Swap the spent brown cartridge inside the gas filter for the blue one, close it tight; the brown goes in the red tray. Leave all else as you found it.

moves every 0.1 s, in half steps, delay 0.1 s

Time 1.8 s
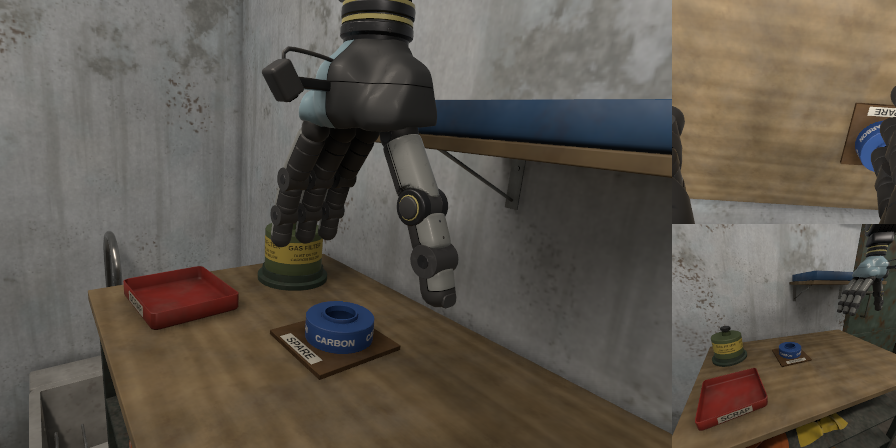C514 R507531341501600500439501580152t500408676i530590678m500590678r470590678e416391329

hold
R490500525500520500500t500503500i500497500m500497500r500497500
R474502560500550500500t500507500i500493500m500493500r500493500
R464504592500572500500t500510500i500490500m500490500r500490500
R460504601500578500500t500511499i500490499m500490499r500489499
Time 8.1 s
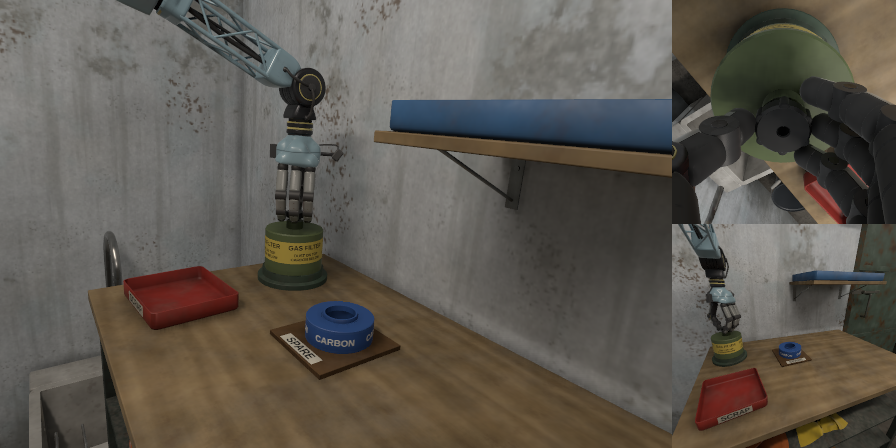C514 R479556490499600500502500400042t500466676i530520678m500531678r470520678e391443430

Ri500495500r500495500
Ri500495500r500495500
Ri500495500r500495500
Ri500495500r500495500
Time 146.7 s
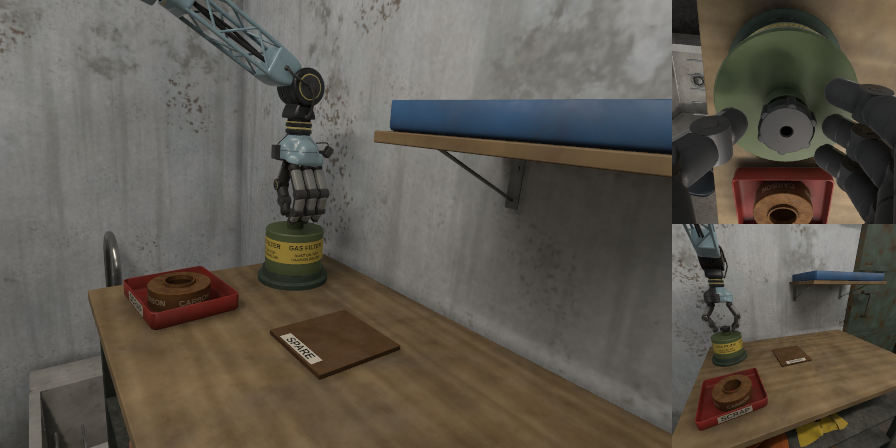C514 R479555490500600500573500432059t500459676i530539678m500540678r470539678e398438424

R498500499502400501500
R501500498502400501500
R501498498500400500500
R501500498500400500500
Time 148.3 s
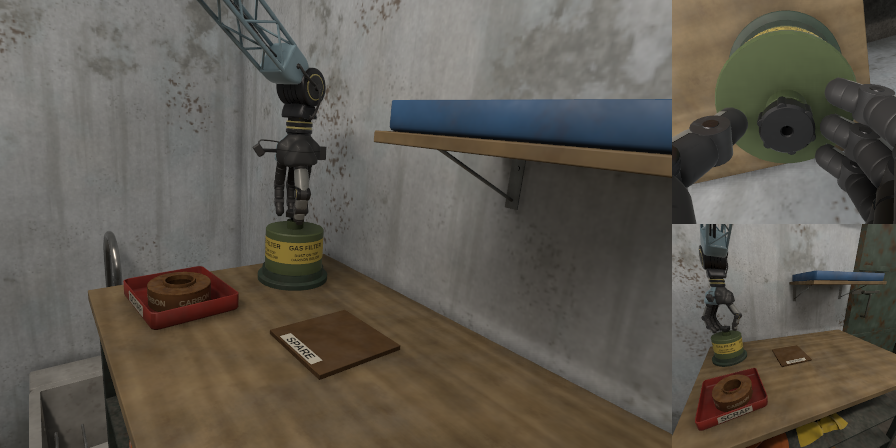C514 R480555489500600500456500590058t500459676i530539678m500540678r470540678e420434406

R500500500502400501500
R500500500502400501500
R502500501502400501500
R499500502500400500500
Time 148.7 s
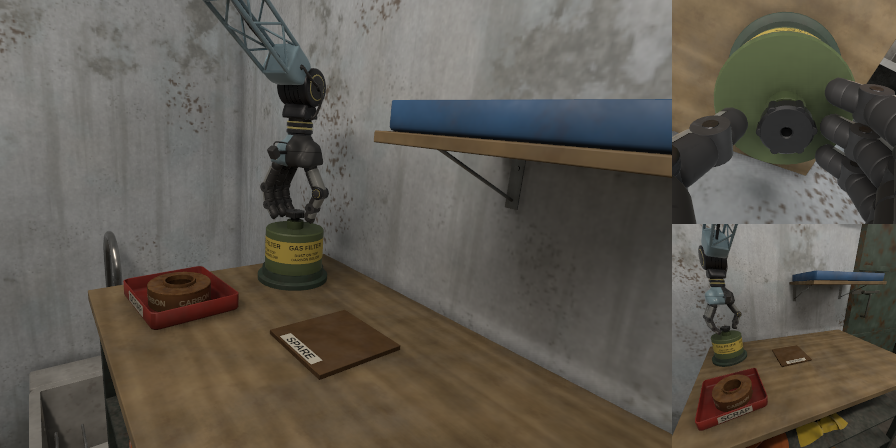C514 R480555490500600500413500548058t500459676i530539678m500540678r470540678e425435402

R500500500500400500500
R500500500500402500500
R499500502502402501500
R499500502502400501500
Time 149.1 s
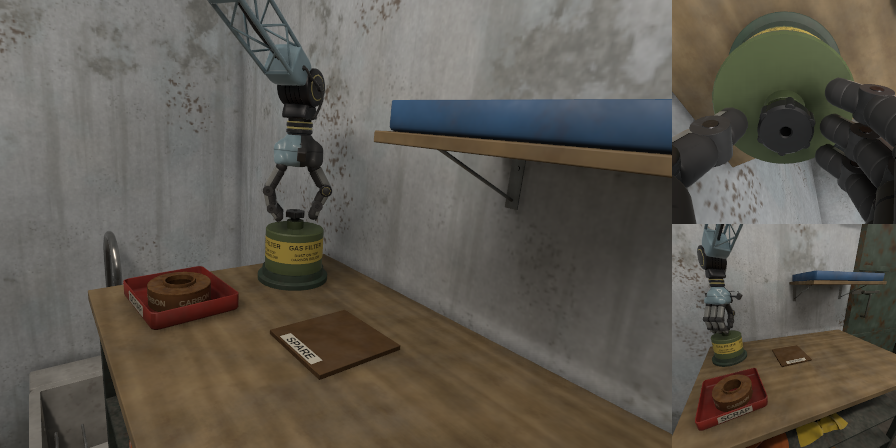C514 R480555490500600500402500481058t500459676i530539678m500540678r470540678e430437398

R500500500500400503500
R500500500499416502500
R500500500500452500500
hold
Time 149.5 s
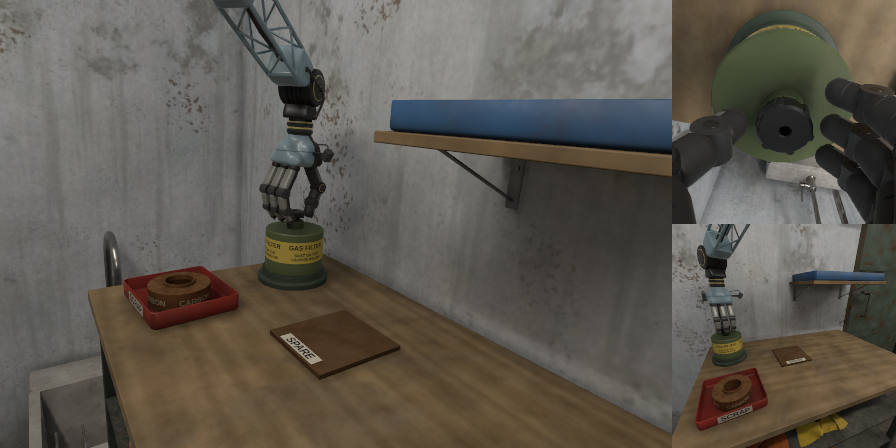C514 R480555490500600499438500422058t500459676i530539678m500540678r470540678e435440394

R498498499500498500500
hold
hold
R500500500t500501500i500499500m500499500r500499500
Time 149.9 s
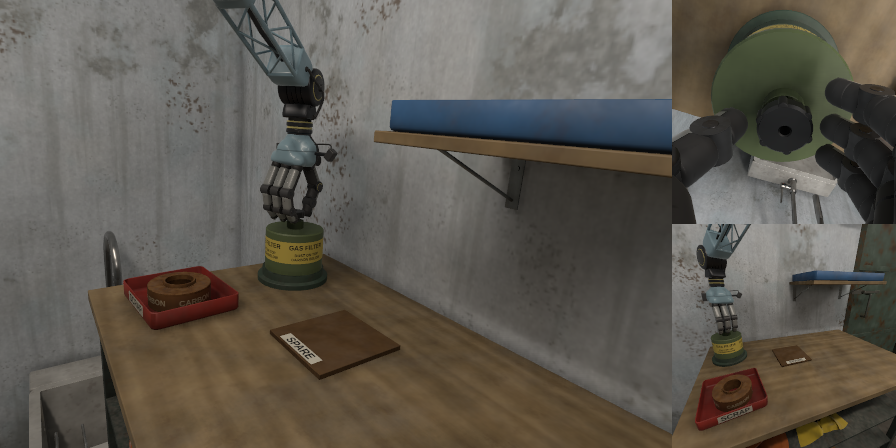C514 R479555490500600500440500420058t500459676i530539678m500540678r470540678e435440394

Rt500505500i500496500m500495500r500496500
Rt500508500i500492500m500492500r500492500
Rt500511500i500490500m500489500r500490500
Rt500502500i500499500m500499500r500499500
Rt500510497i500495499m500495498r500496499
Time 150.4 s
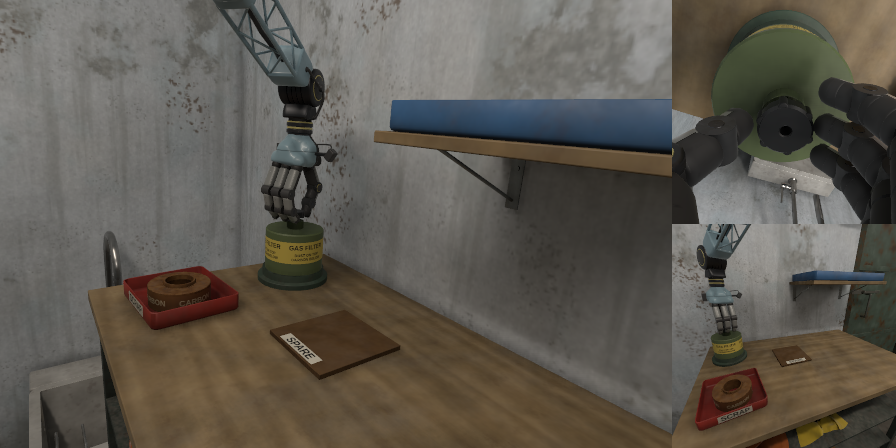C514 R480555490500600500440500420045t500465676i530533678m500533678r470533678e435440394

Rt500518494i500492498m500490497r500492498
Rt500529489i500484496m500483496r500484496
R500500500500502500500
R500498497500530500500t500524491i500491498m500482496r500491498
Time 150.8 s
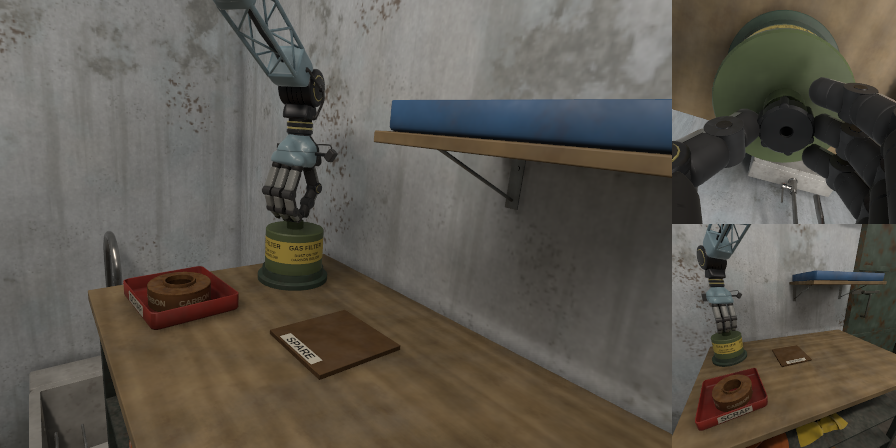C514 R480555491500600500440500420037t500472674i530522675m500532678r470522675e435441394

R501498496500566500500t500521493i500497500r500497500
R499498494501592498500t500516495i500501501m500484497r500501501e473478518
R499498494501600498500t500513497i500504502m500486498r500504502
R499500494500600497500t500510498i500505502m500487498r500505502
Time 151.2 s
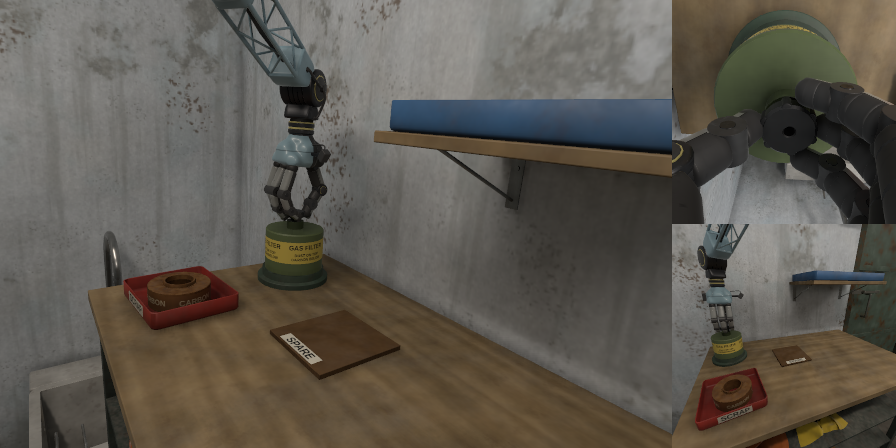C514 R480555490500600500411500455037t500473675i530517675m500533678r470517675e431438397

R499500494498600499500t500508498i500505502m500489498r500505502
R498500496498600499500t500506498i500505501m500490498r500505501
R499500494500600500500t500504499i500504501m500491498r500504501
R498502496498600499500t500503499i500504500m500492498r500504500
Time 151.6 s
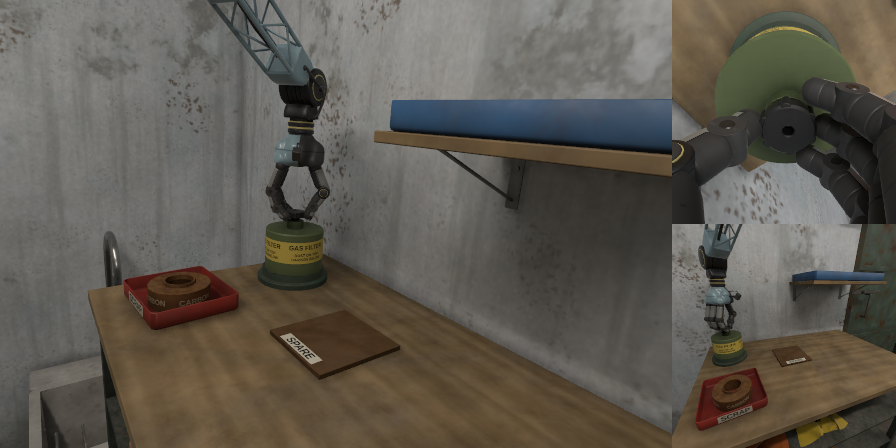C514 R480555490500600500401500513038t500472675i530522677m500533679r470522677e427436400

R498502496498600499500m500491498
R498502496498600499500t500504499i500501500m500490498r500501500
R498500496500602497500t500508498i500499500m500489498r500499500
R500500497498602499500t500511497i500497500m500488498r500497500
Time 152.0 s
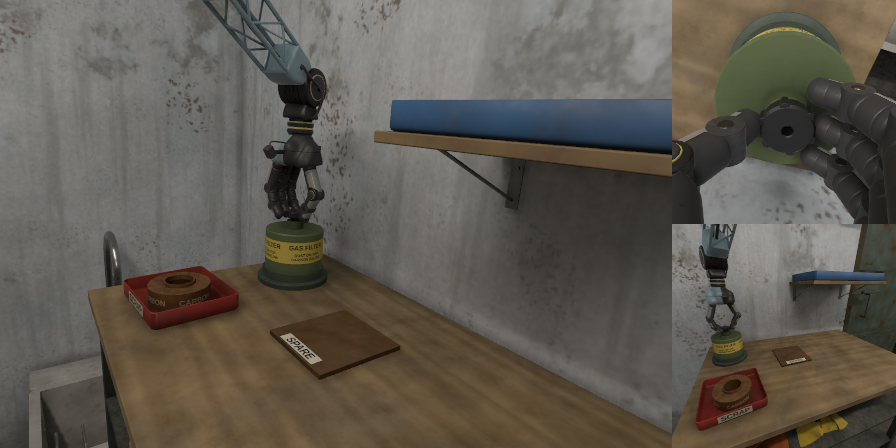C514 R480555489500600500432500573039t500471676i530526677m500533678r470526677e422434404

R498500499498602499500m500487497
R498502499498602499500i500497500m500486497r500497500
R498500499498604499500t500508498m500488498
R498500499498604499500t500506498i500501500m500489498r500501500
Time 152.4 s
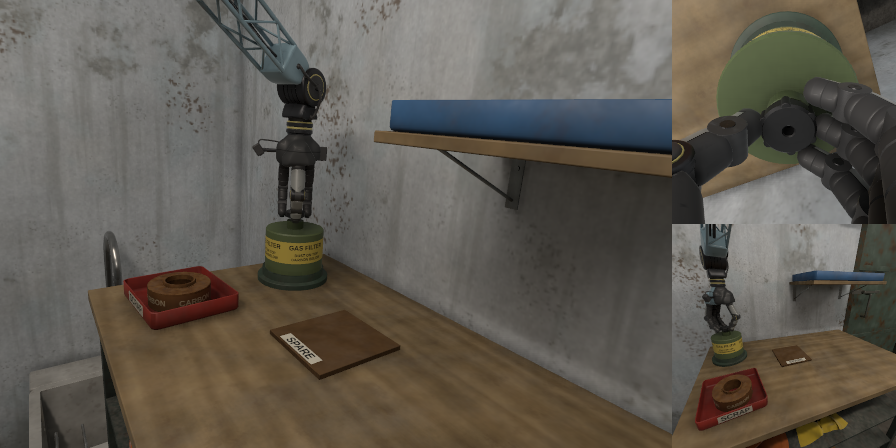C514 R479555489500600500496500600038t500472675i530523677m500533679r470523677e416433408

R498500499498602499500t500504499m500490498
R498500499498602499500t500503499i500503500r500503500
R500502500498600499500m500491498e465506529
R500502500498600499500t500503499
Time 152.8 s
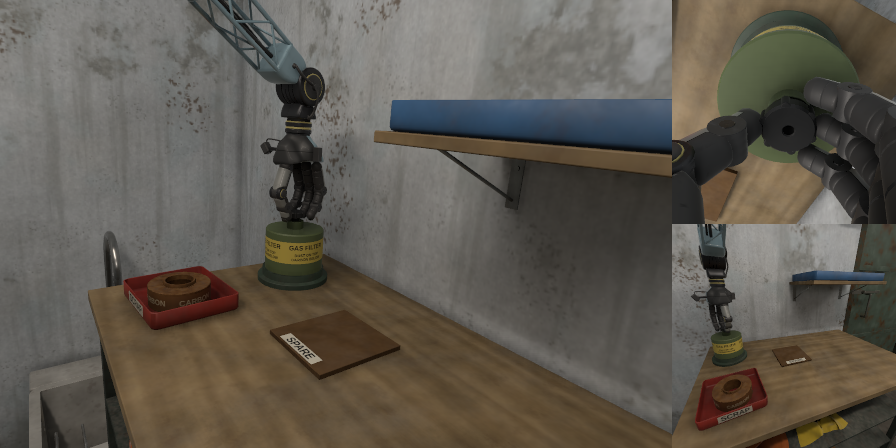C514 R479555489500600500569500572039t500471676i530524677m500533679r470524677e409433414

R500500500498574499500t500505499m500489498
R500500500500538500500t500507498i500499500m500488498r500499500
R501500498500510500500t500509498i500498500r500498500
hold
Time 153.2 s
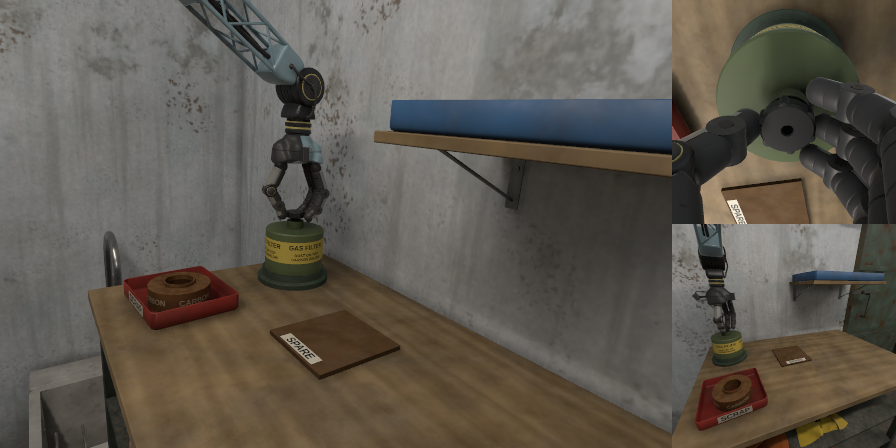C514 R479555490500600500593500538038t500471676i530525677m500532679r470525677e406434417

hold
R501500498500528500500t500510497i500498500m500487497r500498500
R500500500500558500500t500518493i500494498m500482495r500494498
R500500500500576500500t500526489i500490497m500478494r500490497
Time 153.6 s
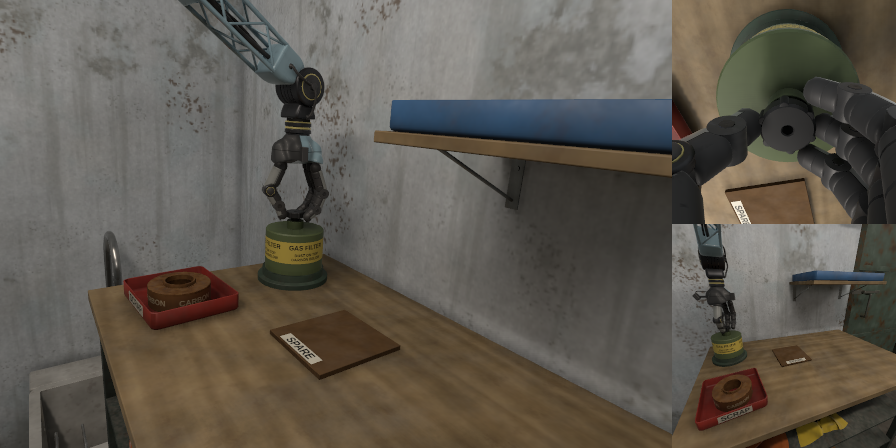C514 R479555490500600500595500532038t500471676i530523677m500532679r470523677e405434417

R500500500498578499500t500526489m500477493
R502500501498578499500t500526489i500493498m500476493r500493498
R503500500500578500500t500526490m500474493
R503500500500578500500m500473492
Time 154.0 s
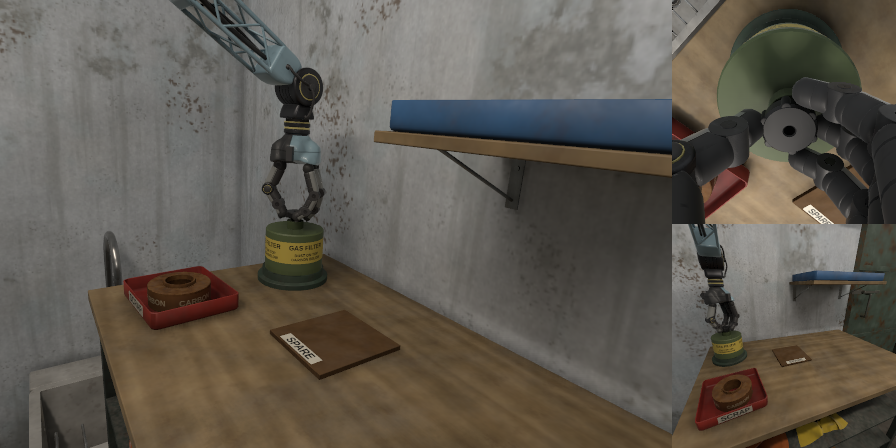C514 R478556490501600500596499472036t500474675i530514674m500533679r470515674e400436422

R506500499500580500500i500499500
R506500499499580502500
R504498498500578500500
R504500498500578500500
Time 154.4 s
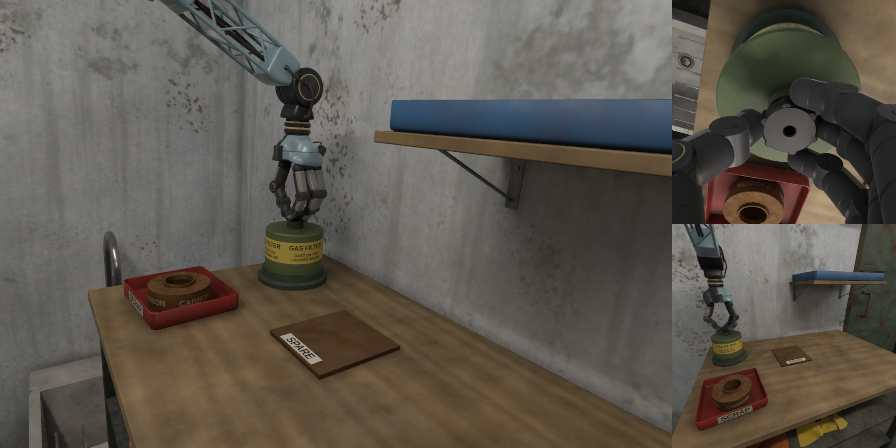C514 R479556491500600500567500426036t500474675i530513674m500533679r470515674e396439425

R504500498500578500500
R505498496500578500500e482518519
R505498496500572500500
R502498497500548500500
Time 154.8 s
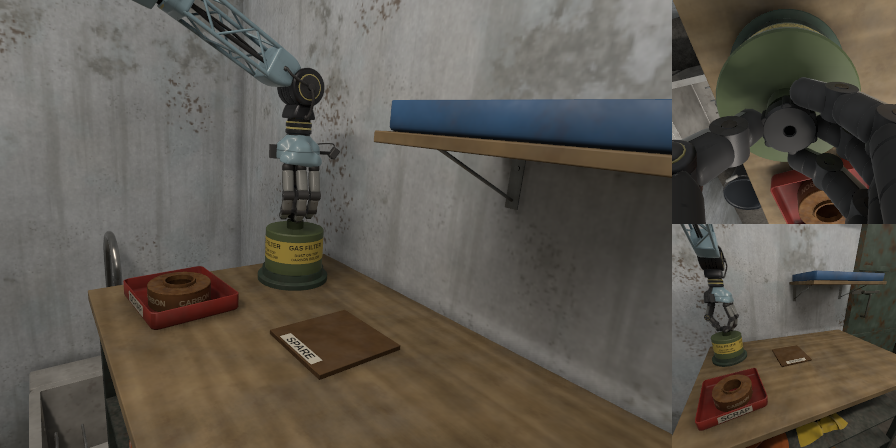C514 R479556491500600500526500404036t500474675i530513674m500533679r470515674e393441428

hold
hold
hold
R503498495500538500500
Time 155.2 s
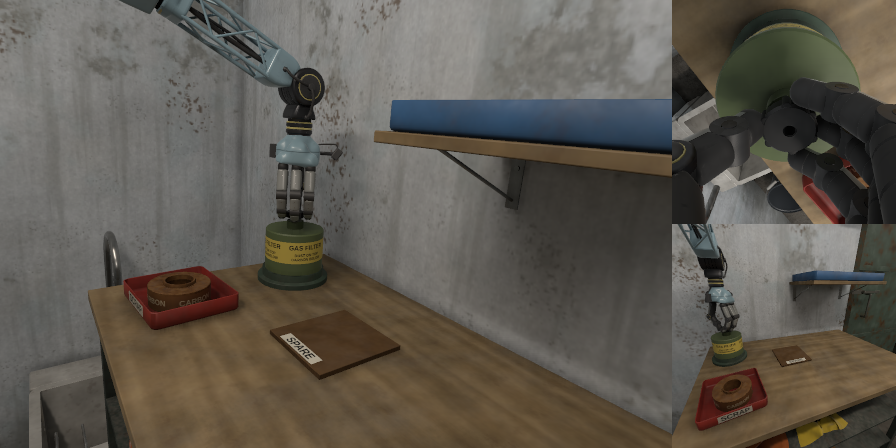C514 R479556491500600500505500400036t500474675i530513674m500533679r470515674e392442429

R503498495500574500500
R503498495500574500500
R501498496500538500500
R501498496
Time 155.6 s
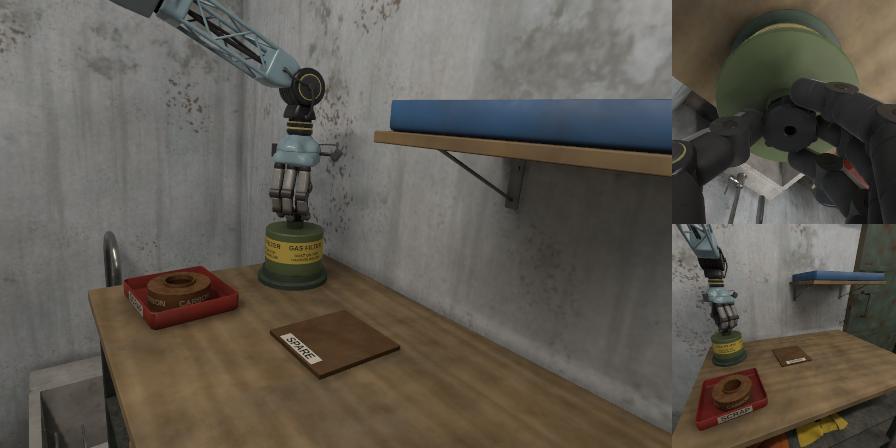C514 R480556491500600500470500405036t500474675i530513674m500533679r470515674e390444431

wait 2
R501500496t500518494i500501500m500480495r500498500
Rt500505499i500501500m500494499r500499500
Rt500499500m500501500r500501500
hold
R500502497t500500499i500501500m500501500r500501500
Rt500500499i500502500m500501500r500502500
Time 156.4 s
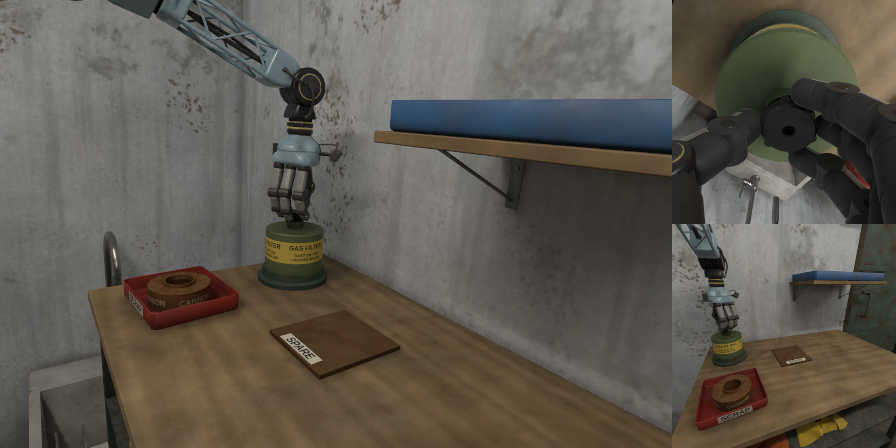C514 R480555491500600500465500406041t500471676i530514674m500535679r470516675e390444431

Rt500498499i500504500m500503500r500504500
Rt500493500i500512502m500506500r500513502
R500500497500500500500t500488500i500519503m500508499r500517502
R498500499500494500500t500487500i500520503m500508499r500518502
R498500499500464500500t500492500i500515502m500504499
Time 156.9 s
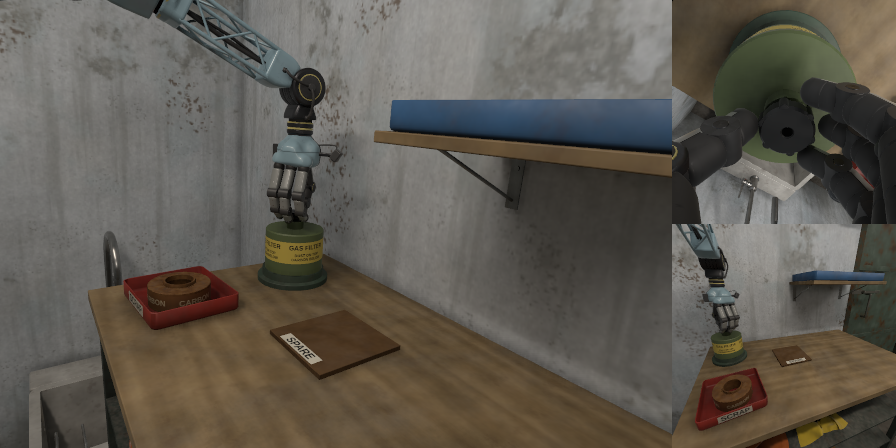C514 R480556490500600500465500406054t500463675i530527677m500541679r470529677e390444431

R498498499500428500500t500497500r500507501
R500498497500408500500m500498500
R500496497502404501500r500502501
R498498499502404501500i500501500m500497500e519484484
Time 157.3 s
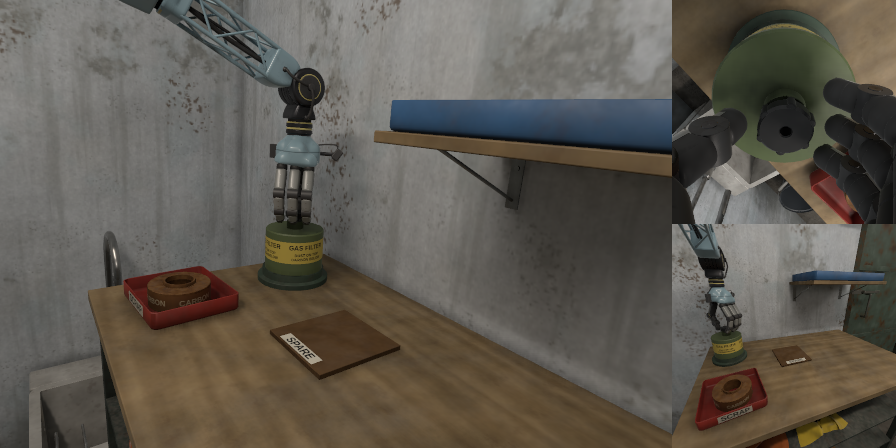C514 R479556490500600500513500401062t500458675i530538678m500543678r470538678e393441428

R500500497500404500500m500497499
R498500499500406500500m500497500
R499498502500434500500m500498500
R501498498502470501500
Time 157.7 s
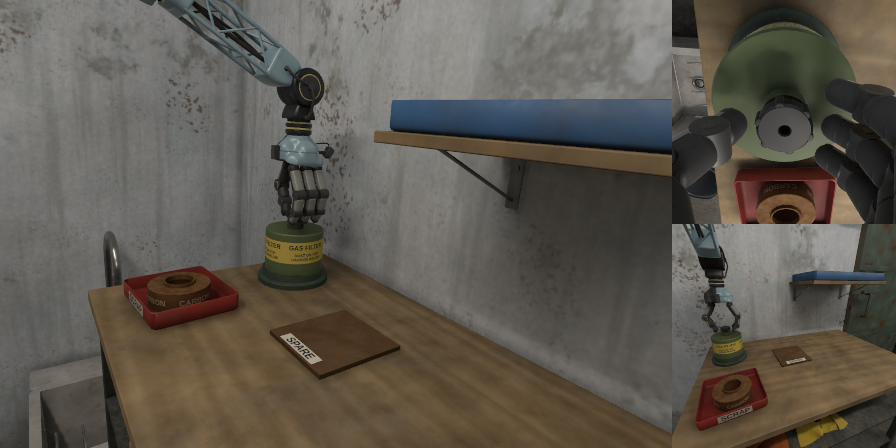C514 R479556490500600500565500424059t500458675i530539678m500540678r470539678e396439425

hold
R498500499500500500500
hold
R500500500t500502500i500498500m500497500r500497500
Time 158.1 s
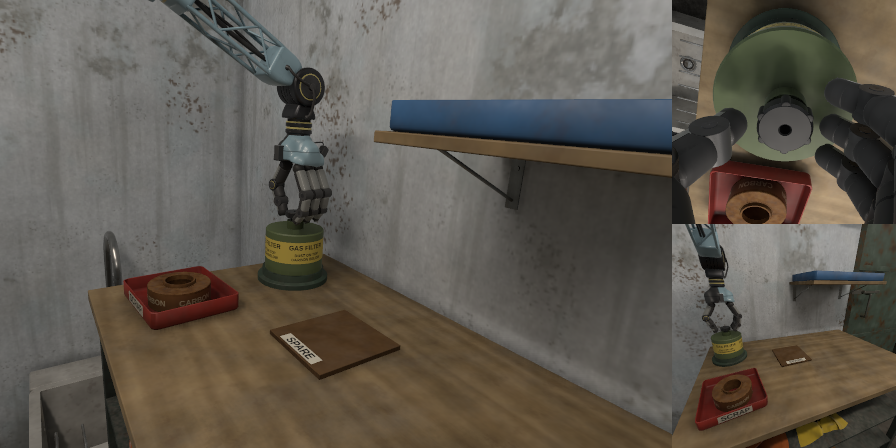C514 R479555490500600500575500434058t500458675i530539678m500539678r470539678e397438424

Rt500504500i500495500m500495500r500495500
Rm500495500r500495500
Rt500504500i500495500m500495500r500495500
Rt500504500i500495500m500495500r500495500
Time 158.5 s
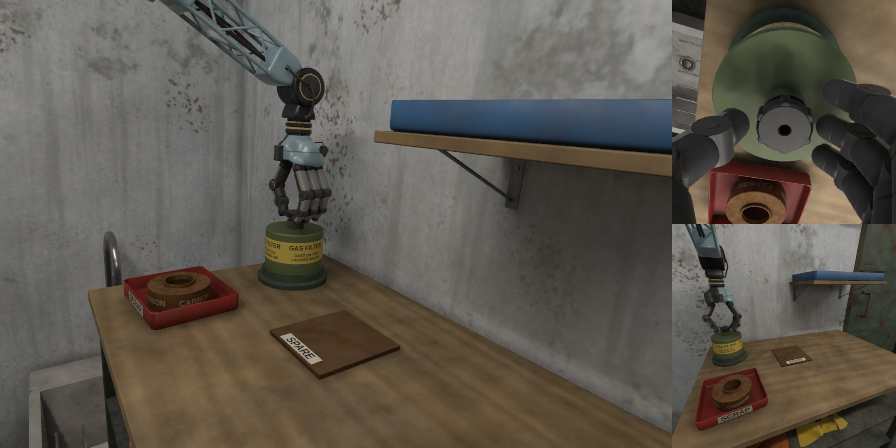C514 R479556490500600500575500434051t500461675i530535678m500535678r470535678e397438424

Rt500504500m500495500r500495500
Rt500504500i500496500m500495500r500495500
Rt500504500i500496500m500501500r500495500
Rt500504500i500496500m500501500r500495500
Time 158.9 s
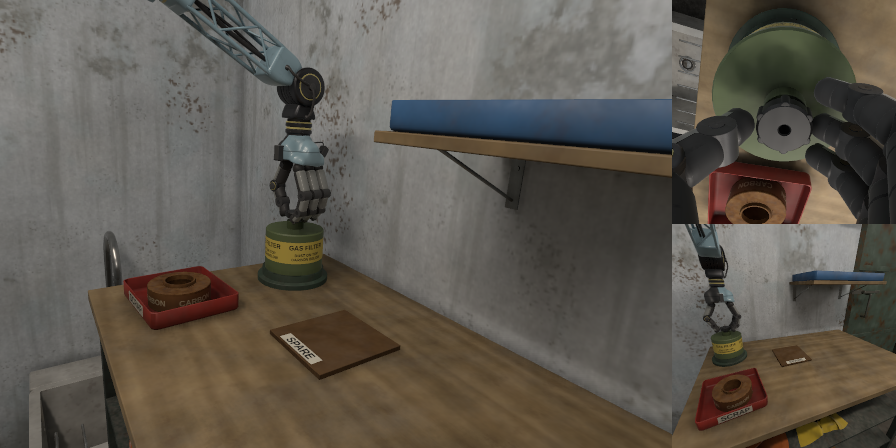C514 R479556490500600500575500434043t500465675i530530678m500531678r470529678e397438424

Rt500504500i500496500r500495500
Rt500499500i500496500r500495500
Ri500496500r500495500
Ri500496500r500495500
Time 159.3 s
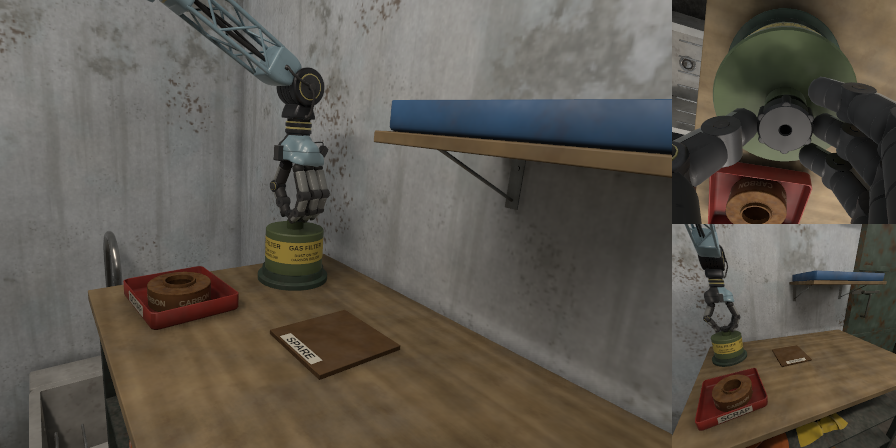C514 R479556490500600500575500434043t500467676i530526678m500533678r470524678e397438424

Ri500496500r500495500
Ri500496500r500495500
Ri500496500r500495500
Ri500496500r500495500
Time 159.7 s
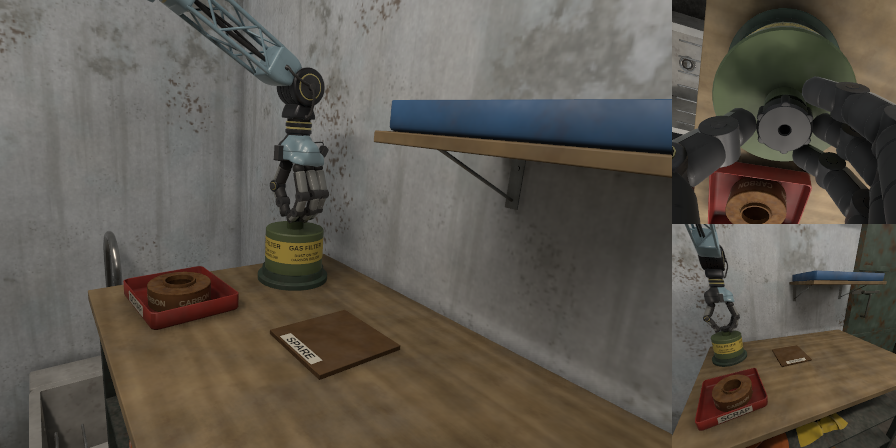C514 R479556490500600500575500434044t500466676i530521678m500533678r470518678e397438424

Ri500496500r500495500
Ri500496500r500495500
Ri500496500r500495500
Ri500496500r500495500
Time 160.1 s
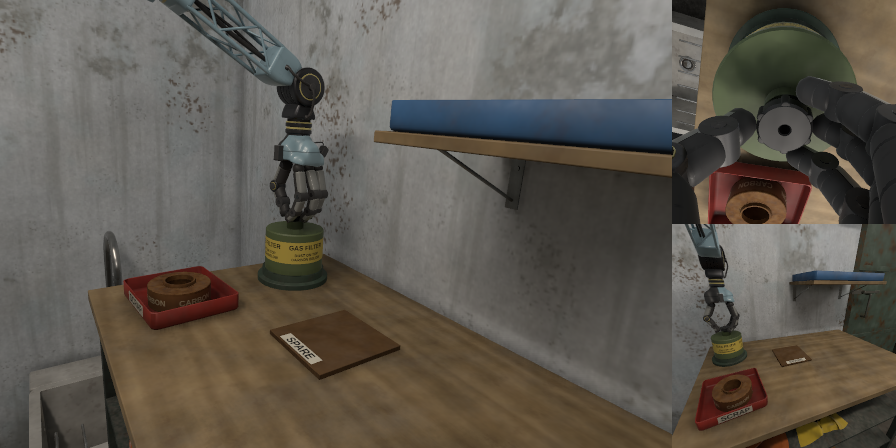C514 R479556490500600500575500434044t500466676i530517678m500533678r470512678e397438424

Ri500496500r500495500
Ri500496501
Ri500496501r500499500
Ri500495500
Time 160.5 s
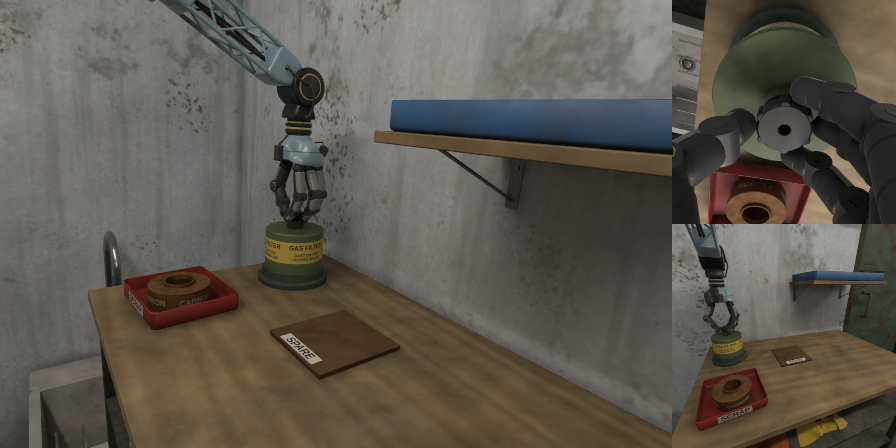C514 R479556490500600500575500434044t500466675i530512678m500533678r470508679e397438424

Rt500502500i500498499m500498500r500497499
Rt500510498i500495497m500494499r500493497
Rt500513497i500494497m500492498r500492497
R499500502500514500500t500513496i500494497r500492496
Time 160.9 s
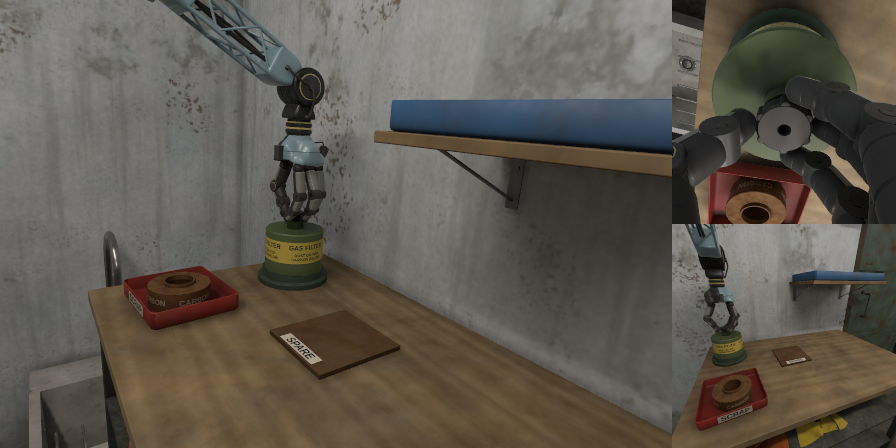C514 R479556490500600500575500434042t500467675i530509678m500532678r470508678e397438424

R500498503500548500500t500515495i500493497m500491497r500491496
R500498503500580500500t500518494i500492496m500489497r500489495
R503498502500596500500t500520493i500493497m500488497r500488495
R503498502500590500500t500523492i500492496m500486496r500486493
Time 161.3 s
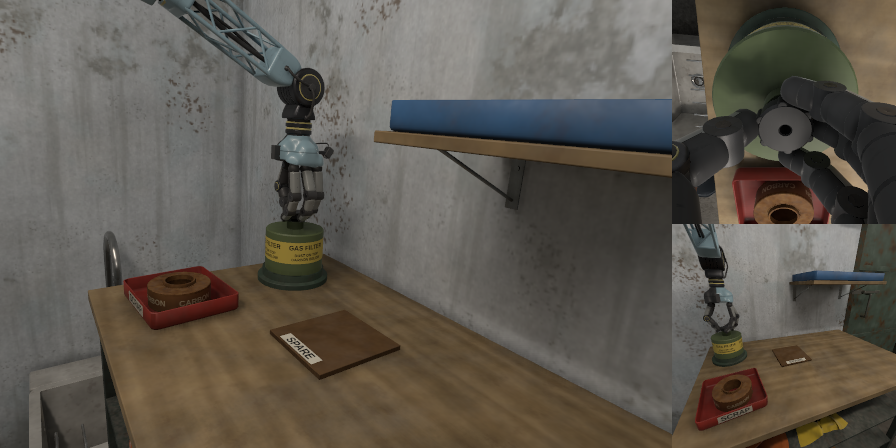C514 R479556490500600500547500412038t500470675i530506676m500531678r470506678e394440427

R503498502500558500500t500524491i500491496m500485496r500485493
Rt500525491i500489496m500482495r500486494
R503498500501506498500m500480495r500490496
hold
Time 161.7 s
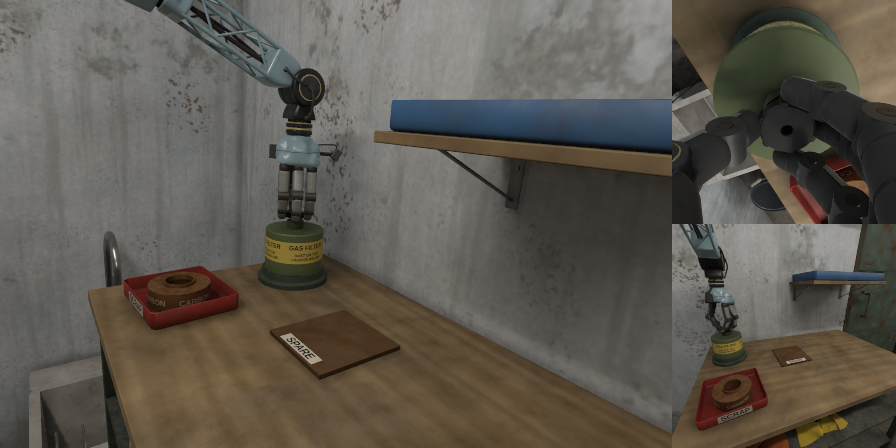C514 R479556490500600500515500401037t500472674i530506677m500532678r470501676e393441428

hold
R504498498500508500500
R504498498500540500500
R506498499500576500500
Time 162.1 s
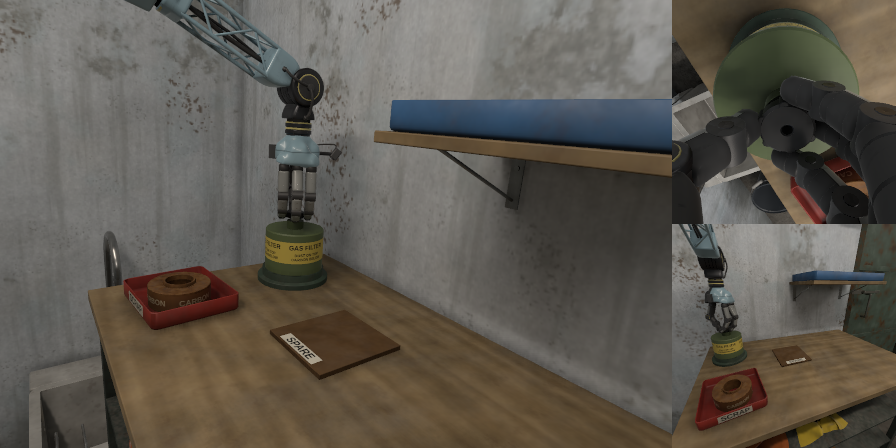C514 R479556490500600500514500401037t500472675i530506677m500531678r470501676e392441428

R506498499500574500500m500480494r500493497
R504498498500542500500
R504498498
hold
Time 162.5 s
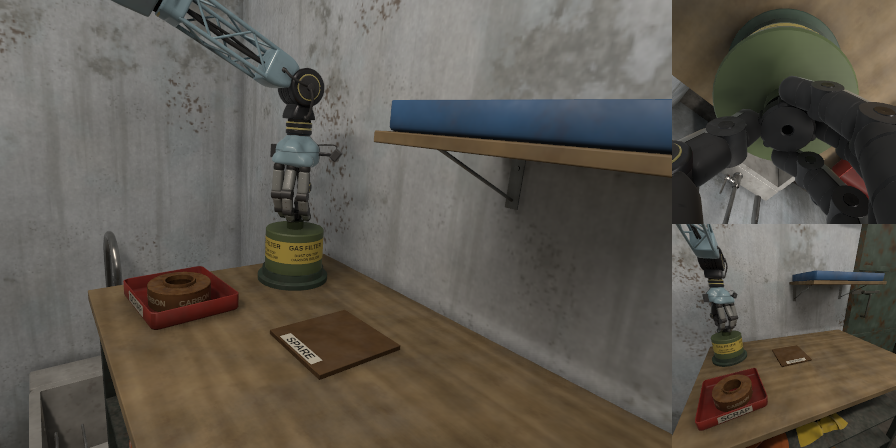C514 R479556491500600500476500403037t500472675i530505677m500532678r470501676e390444430

hold
Rt500517494i500493497m500485496r500495498
R504500498t500505498i500498499m500496499r500498499
Rt500499500i500501500m500501500r500501500
hold
Rt500499500i500501500r500501500
Ri500502500m500501500
